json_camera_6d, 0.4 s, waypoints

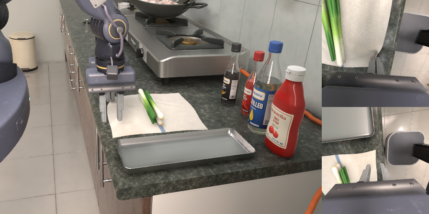R -123 22 865, -4 91 42, -96 8 -26, 28. L -151 -29 1032, -3 91 42, -96 9 -26, 2. Base. Camera 425, 5 -91 -42
{"right": {"position": [-0.123, 0.022, 0.865], "rotation": [0.267, 0.413, -0.871, -0.963, 0.080, -0.257], "gripper": 0.028}, "left": {"position": [-0.151, -0.029, 1.032], "rotation": [0.272, 0.414, -0.869, -0.962, 0.087, -0.260], "gripper": 0.002}, "base": [0.000, 0.000, 0.000]}

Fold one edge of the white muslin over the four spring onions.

{"right": {"position": [-0.122, 0.030, 0.869], "rotation": [0.267, 0.413, -0.871, -0.963, 0.080, -0.258], "gripper": 0.028}, "left": {"position": [-0.151, -0.027, 1.034], "rotation": [0.272, 0.415, -0.868, -0.962, 0.084, -0.261], "gripper": 0.005}, "base": [0.000, 0.000, 0.000]}
